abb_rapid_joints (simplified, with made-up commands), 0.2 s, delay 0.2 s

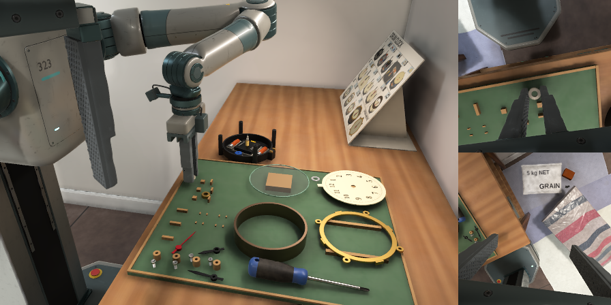R joints 150 71 -116 105 -63 115 -109, 427 -488 349, 0 0 -100, -58 -82 0, 128. L joints 96 22 -101 137 -93 81 -67, 373 57 34, 0 0 -100, 4 100 0, 21. Torso joints 620. Base. Camera 626 -665 508, -19 86 -48, 98 21 0
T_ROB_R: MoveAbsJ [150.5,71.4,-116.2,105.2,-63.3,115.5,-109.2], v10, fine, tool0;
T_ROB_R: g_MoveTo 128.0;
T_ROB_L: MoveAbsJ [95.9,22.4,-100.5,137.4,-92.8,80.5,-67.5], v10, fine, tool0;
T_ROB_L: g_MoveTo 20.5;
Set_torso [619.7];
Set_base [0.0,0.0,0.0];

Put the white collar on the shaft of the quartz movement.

T_ROB_R: MoveAbsJ [150.5,71.2,-116.1,105.1,-63.2,115.5,-109.2], v10, fine, tool0;
T_ROB_L: MoveAbsJ [104.0,30.1,-94.4,136.6,-80.1,83.2,-76.4], v300, fine, tool0;
T_ROB_L: g_MoveTo 0.0;
Set_torso [618.5];
Set_base [0.0,-0.1,0.0];
